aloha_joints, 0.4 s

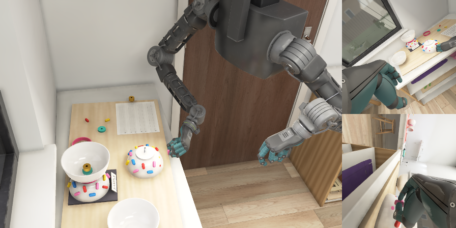R joints 31 27 -97 102 -50 -63 32, 420 8 60, 86 -26 -44, 34 93 12, 0, tips 17 34 106, 18 56 108, 7 43 72, -10 41 64. L joints -36 39 56 139 79 -87 -18, 310 425 312, 0 0 -100, -91 42 0, 40, tips 15 -19 125, 23 -74 125, 6 -74 125, -10 -40 66. Torso joints 458. Base. Camera 1119 884 1183, -49 -60 -63, -80 60 4
[-0.624, 0.682, 0.973, 2.420, 1.374, -1.525, -0.311, 0.42, 0.015, -0.019, 0.125, 0.023, -0.074, 0.125, 0.006, -0.074, 0.125, -0.010, -0.040, 0.066, 0.548, 0.479, -1.687, 1.783, -0.876, -1.102, 0.565, 0.00, 0.017, 0.034, 0.106, 0.018, 0.056, 0.108, 0.007, 0.043, 0.072, -0.010, 0.041, 0.064, 0.458, 0.000, 0.000, 0.000]

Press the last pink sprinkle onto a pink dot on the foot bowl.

[-0.623, 0.683, 0.972, 2.421, 1.374, -1.524, -0.310, 0.41, 0.015, -0.019, 0.124, 0.023, -0.074, 0.125, 0.006, -0.075, 0.125, -0.010, -0.040, 0.066, 0.557, 0.499, -1.668, 1.811, -0.809, -1.062, 0.568, 0.00, 0.017, 0.035, 0.106, 0.019, 0.055, 0.107, 0.007, 0.043, 0.072, -0.010, 0.041, 0.065, 0.458, 0.000, 0.000, 0.000]
